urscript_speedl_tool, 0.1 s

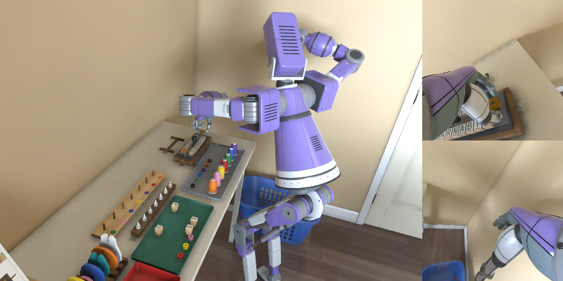R 421 502 1816, 0 100 0, -59 0 80, 96, tips 15 -12 123, 21 106 124, 4 106 125, -13 107 122. L 13 825 1598, 0 100 0, 99 0 -13, 32, tips 15 -23 125, 24 -70 125, 7 -70 125, -10 -40 66. Base. Camera 893, 4 48 87, 100 -8 0

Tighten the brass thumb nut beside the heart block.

speedl(in_tool([0.000, 0.000, 0.000, 0.00, 0.00, 0.00]), a=5) # right
rq_move(0) # right
set_thumb([0.000, 0.000, 0.000]) # right
set_index([0.000, 0.000, 0.000]) # right
set_middle([0.000, 0.000, 0.000]) # right
set_ring([0.000, 0.000, 0.000]) # right
speedl(in_tool([0.000, 0.000, 0.000, 0.00, 0.01, 0.07]), a=5) # left
rq_move(178) # left
set_thumb([0.001, -0.029, 0.000]) # left
set_index([0.000, 0.031, 0.000]) # left
set_middle([0.000, 0.025, 0.000]) # left
set_ring([0.000, 0.000, 0.000]) # left
set_base([0.000, 0.000, 0.00])
